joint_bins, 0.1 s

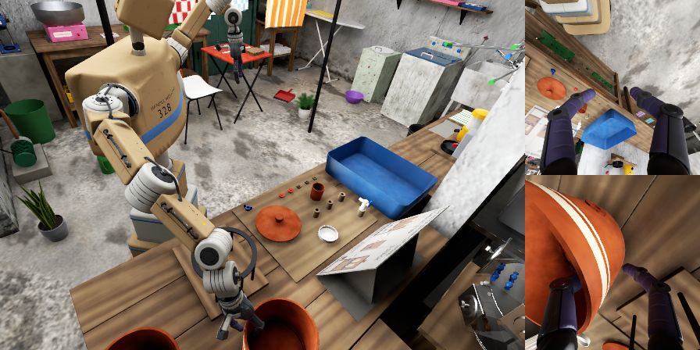R joints 81 48 -124 34 -39 24 -72, 493 -622 87, 31 -8 -95, -92 23 -32, 30, tips 0 -23 146, 0 23 147. L joints 149 38 -106 122 -84 42 80, 313 255 429, 13 0 -99, 0 100 0, 51, tips 0 35 146, 0 -33 147. Torso joints 579. Base. Camera 495 -928 907, -2 76 -65, 99 10 9

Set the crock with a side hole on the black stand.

128 128 128 128 128 128 128 39 128 128 128 128 128 128 128 128 128 128 128 128 128 104 128 128 128 128 128 128 128 128 128 128
